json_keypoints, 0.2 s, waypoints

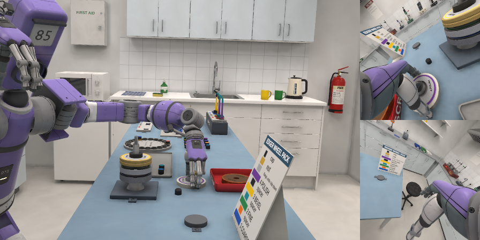R 370 -198 364, 0 0 -100, 100 0 0, 96, tips 15 -12 123, 21 106 124, 4 106 125, -13 107 122. L 492 385 16, -1 -4 -100, -64 77 -2, 95, tips 15 8 124, 24 -103 125, 6 -102 126, -10 -40 65. Base. Camera 1038 -720 427, -47 87 -17, 88 48 3
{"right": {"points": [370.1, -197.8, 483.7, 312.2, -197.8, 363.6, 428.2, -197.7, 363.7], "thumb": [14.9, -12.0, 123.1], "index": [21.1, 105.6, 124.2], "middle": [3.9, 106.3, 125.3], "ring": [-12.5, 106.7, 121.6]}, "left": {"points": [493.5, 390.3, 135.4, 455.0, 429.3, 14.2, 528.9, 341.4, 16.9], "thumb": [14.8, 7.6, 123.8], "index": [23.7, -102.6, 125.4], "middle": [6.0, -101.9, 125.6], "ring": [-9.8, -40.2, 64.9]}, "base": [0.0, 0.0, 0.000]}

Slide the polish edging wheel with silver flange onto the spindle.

{"right": {"points": [370.3, -197.8, 483.8, 312.4, -197.8, 363.7, 428.4, -197.7, 363.8]}, "left": {"points": [494.1, 389.6, 137.1, 460.5, 422.8, 16.2, 523.8, 346.9, 18.2], "thumb": [16.8, -29.5, 125.5], "index": [22.6, -86.4, 129.4], "middle": [6.0, -88.2, 126.4], "ring": [-9.8, -40.2, 62.0]}, "base": [0.0, -0.2, 0.000]}
